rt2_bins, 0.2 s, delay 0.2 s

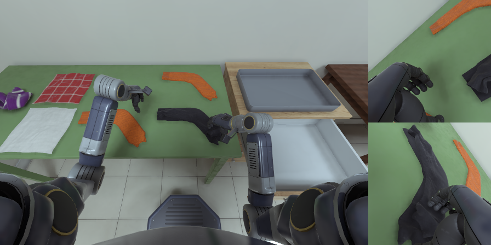R 436 -151 832, 0 0 -100, 81 59 0, 70, tips 15 4 125, 21 89 125, 4 90 125, -13 90 122, -27 90 109. L 544 208 903, -1 0 -100, -100 0 1, 53, tips 15 -13 125, 21 -81 126, 4 -81 125, -13 -81 122, -27 -83 109. Base. Head 0 56. Camera 104 0 1411, 56 0 -83, 0 -100 0

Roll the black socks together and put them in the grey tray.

0 128 128 125 128 128 128 68 128 128 128 128 128 128 128 128 128 128 128 128 128 128 128 128 128 128 128 128 128 115 128 128 128 128 128 128 128 128 128 128 128 128 128 128 128 128 128 128 128 128
